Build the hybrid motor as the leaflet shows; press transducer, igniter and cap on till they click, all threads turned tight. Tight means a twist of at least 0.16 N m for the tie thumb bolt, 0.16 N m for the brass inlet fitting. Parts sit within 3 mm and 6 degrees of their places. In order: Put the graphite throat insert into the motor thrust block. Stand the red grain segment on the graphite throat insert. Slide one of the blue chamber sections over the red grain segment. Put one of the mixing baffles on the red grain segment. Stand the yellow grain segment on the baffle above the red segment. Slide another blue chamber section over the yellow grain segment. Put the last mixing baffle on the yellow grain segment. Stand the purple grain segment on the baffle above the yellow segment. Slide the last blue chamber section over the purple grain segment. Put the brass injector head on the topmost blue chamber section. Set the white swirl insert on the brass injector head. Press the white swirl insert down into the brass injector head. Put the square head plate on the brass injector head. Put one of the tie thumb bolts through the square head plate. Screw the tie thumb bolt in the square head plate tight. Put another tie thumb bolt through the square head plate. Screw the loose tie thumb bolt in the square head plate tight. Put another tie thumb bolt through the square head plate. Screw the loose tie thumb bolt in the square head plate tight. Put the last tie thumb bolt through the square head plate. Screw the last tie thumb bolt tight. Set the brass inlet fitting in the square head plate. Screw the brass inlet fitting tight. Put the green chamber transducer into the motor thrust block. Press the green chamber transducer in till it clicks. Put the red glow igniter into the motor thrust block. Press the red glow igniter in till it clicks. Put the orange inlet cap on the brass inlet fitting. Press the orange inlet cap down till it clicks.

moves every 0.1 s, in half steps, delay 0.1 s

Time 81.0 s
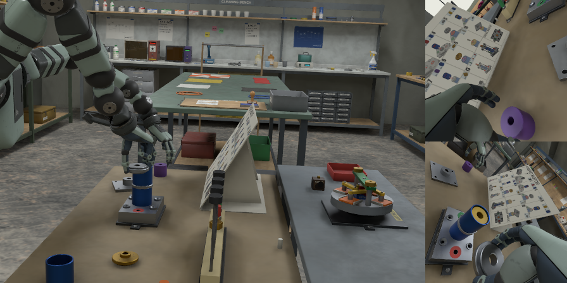C512 R453586557500600500565500576051t512508604i520571605m505572605r492536547e422486490 L456611679499600499417500555063t513498604i520423605m506423605r491466555e377526685

R499488563
R499488563
R497492562
R496500556
R498506544
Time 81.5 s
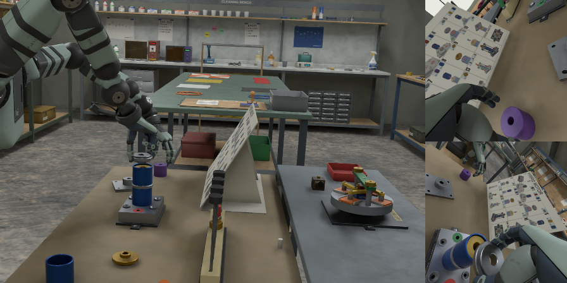C512 R454583574500600500565500576051t512508604i520571605m505572605r492536547e424483507 L456611679499600499417500555063t513498604i520423605m506423605r491466555e377526685

R499510527
R500512513
hold
hold
hold
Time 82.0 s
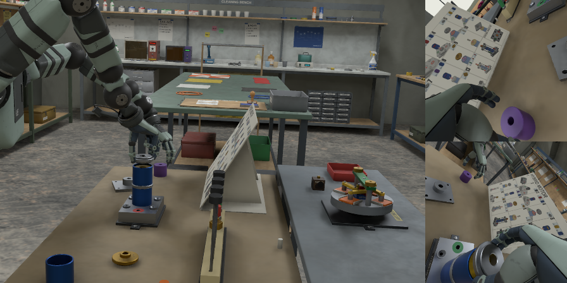C512 R454586580500600501565500576051t512508604i520571605m505572605r492536547e426485515 L456611679499600499417500555063t513498604i520423605m506423605r491466555e377526685

hold
hold
hold
R498498496
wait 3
R500500497t502516498
R498504496
R497506498499500502500
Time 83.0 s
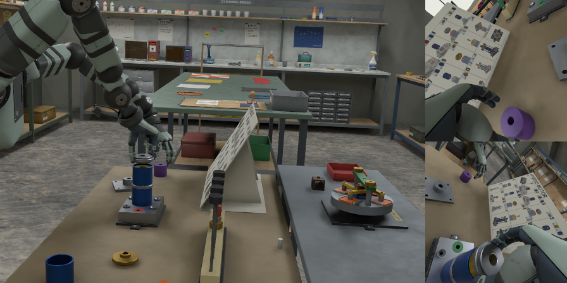C512 R454586579500600501565500576051t513508604i520571605m505572605r492536547e426485514 L456611679499600499417500555063t513498604i520423605m506423605r491466555e377526685

R497506498
R498506499
R497506498
R498508496
R500508497
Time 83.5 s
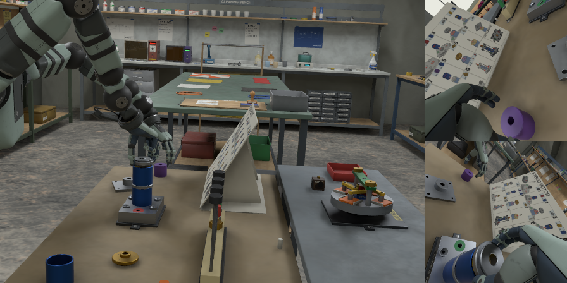C512 R454588579499600500565501576051t513508604i520571605m505572605r492536547e427486515 L456611679499600499417500555063t513498604i520423605m506423605r491466555e377526685

R498508499
R498506499
hold
hold
Rt500512499i499494500m500495500 L498508496t500498500i500501500m499502500
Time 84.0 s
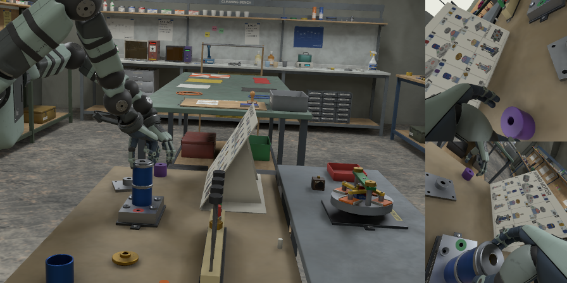C512 R454590579499600500565501576051t513507604i520571605m505572605r492536547e428487516 L456611679499600499417500555063t513498604i520423605m506423605r491466555e377526685

Rt500504500i500498500m500498500 L498520496t500494500i500505500m499505500
Rt500499500i500501500m500501500 L498526499502502501500
R498498499 L498526499t500495500i500505500m500505500
Ri500501500m500501500 L498520499t500495500i500505500m500505500
R497492498500498500500t500499500i500501500m500501500 L497514498t500495500i500505500m500505500
